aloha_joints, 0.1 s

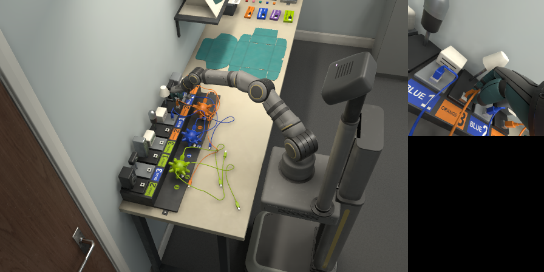R joints 43 58 36 55 -23 36 -9, 656 -231 122, 5 3 -100, 99 -15 4, 1, tips 11 30 105, 13 48 106, 6 38 53. Torso joints 574. Base. Camera 73 1019 1491, 22 -60 -77, -96 -27 -7
[0.752, 1.018, 0.627, 0.961, -0.409, 0.625, -0.152, 0.01, 0.011, 0.030, 0.105, 0.013, 0.048, 0.106, 0.006, 0.038, 0.053, 0.574, 0.000, 0.000, 0.000]

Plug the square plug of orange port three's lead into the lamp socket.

[0.740, 1.010, 0.596, 0.982, -0.420, 0.599, -0.111, 0.00, 0.014, 0.052, 0.096, 0.017, 0.028, 0.097, 0.006, 0.038, 0.054, 0.574, 0.000, 0.000, 0.000]
